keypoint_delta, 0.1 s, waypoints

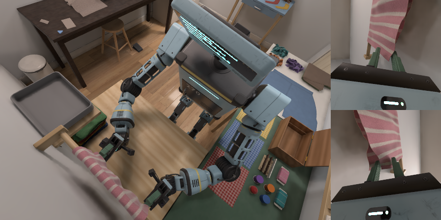R -157 584 103, -17 -80 -57, 54 -56 63, 32. L 19 605 -46, -49 -81 -31, -55 57 -61, 32. Base. Camera 1709, 12 87 47, 99 -14 0

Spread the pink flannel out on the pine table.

R499510499 L500500500504496504491508490 B500500500
